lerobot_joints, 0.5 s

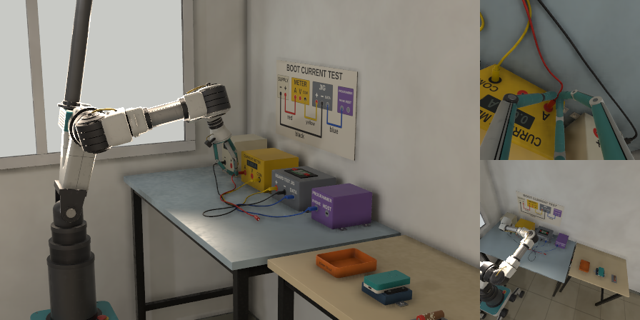R joints 114 12 -107 103 79 -73 1, 664 97 49, 37 2 -93, -5 100 0, 1, tips 0 -14 198, 6 0 201, -1 0 200. Torso joints 217. Base. Camera -313 -2319 695, 37 90 -22, 92 -38 0
{"j1.pos": 114.5, "j2.pos": 11.9, "j3.pos": -106.7, "j4.pos": 102.8, "j5.pos": 78.7, "j6.pos": -73.2, "j7.pos": 0.7, "grip.pos": 0, "thumb_x.pos": 0.0, "thumb_y.pos": -13.7, "thumb_z.pos": 198.3, "index_x.pos": 5.6, "index_y.pos": -0.5, "index_z.pos": 201.3, "middle_x.pos": -1.0, "middle_y.pos": -0.1, "middle_z.pos": 200.1, "t1.pos": 216.8, "forward.pos": 0.0, "left.pos": 0.0, "turn_left.pos": 0.0}

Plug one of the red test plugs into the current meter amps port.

{"j1.pos": 114.1, "j2.pos": 11.5, "j3.pos": -106.7, "j4.pos": 100.6, "j5.pos": 78.6, "j6.pos": -72.9, "j7.pos": -0.9, "grip.pos": 18, "thumb_x.pos": 0.0, "thumb_y.pos": 4.3, "thumb_z.pos": 191.6, "index_x.pos": -27.0, "index_y.pos": -15.3, "index_z.pos": 184.8, "middle_x.pos": 26.6, "middle_y.pos": -15.3, "middle_z.pos": 184.8, "t1.pos": 216.8, "forward.pos": 0.1, "left.pos": 0.0, "turn_left.pos": 0.0}
